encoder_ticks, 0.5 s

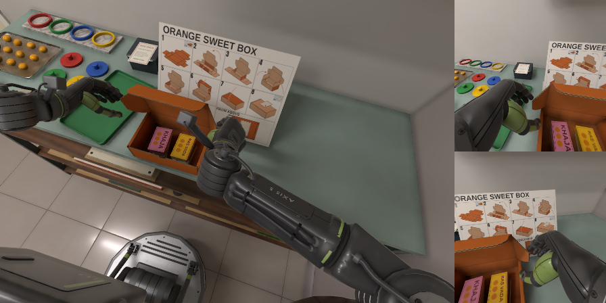R joints 120 59 -116 134 48 -62 129, 476 -159 1033, 33 50 -80, 88 -48 6, 44, tips 16 17 125, 21 76 125, 4 76 125, -12 77 121, -28 79 109. L joints 82 53 -73 134 43 -81 118, 477 121 1033, 33 -51 -79, -88 -47 -6, 44, tips 15 -17 125, 21 -76 125, 4 -77 125, -12 -77 122, -28 -78 109. Torso joints 383. Base. Camera 184 -249 1510, 46 7 -89, 28 -96 6
3413,2723,728,3573,2593,1345,3520,44,16,17,125,21,76,125,4,76,125,-12,77,121,-28,79,109,2980,2656,1215,3567,2543,1123,3395,44,15,-17,125,21,-76,125,4,-77,125,-12,-77,122,-28,-78,109,383,0,0,2048

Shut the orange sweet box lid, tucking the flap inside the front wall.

3456,2792,686,3472,2758,1544,3113,44,16,17,125,21,77,125,4,76,125,-12,77,121,-27,79,109,3014,2744,1203,3476,2702,1336,3057,44,16,-17,125,21,-76,125,4,-76,125,-12,-77,122,-27,-79,109,381,0,0,2048
